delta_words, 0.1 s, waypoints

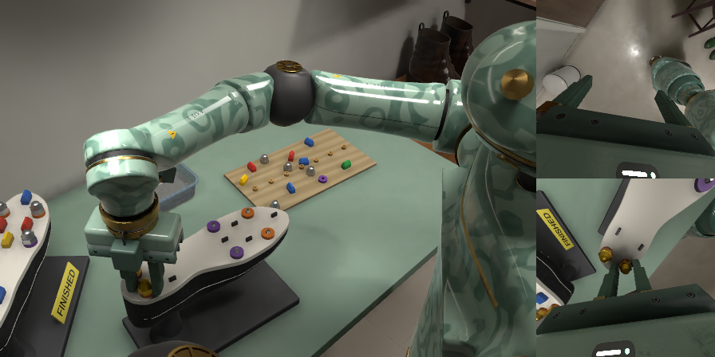R -157 602 469, 0 100 -1, 99 0 -11, 25. L 42 487 -128, 0 100 0, 23 0 97, 110. Base. Camera 787, 1 66 75, 100 -2 0

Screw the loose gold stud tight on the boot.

R right 0 ccw 2 close 25 B500500500
